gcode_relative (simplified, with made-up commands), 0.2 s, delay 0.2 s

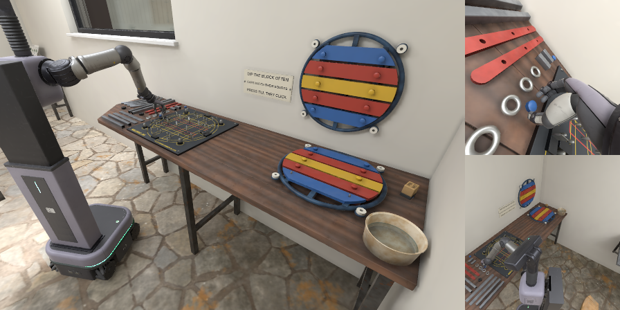R 552 -336 27, 0 0 -100, 82 -57 0, 30, tips 12 18 104, 20 60 105, 5 61 105, -8 34 56. Base. Camera -873 -1096 594, 85 14 -51, 17 -99 0

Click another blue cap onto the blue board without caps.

G91 G1 X-0.5 Y-0.6 Z-1.7 A0.0 B0.0 C0.0 S17.0
M100 (thumb) 0.1 2.5 0.0
M100 (index) 0.0 -3.8 0.0
M100 (middle) 0.0 -3.0 0.1
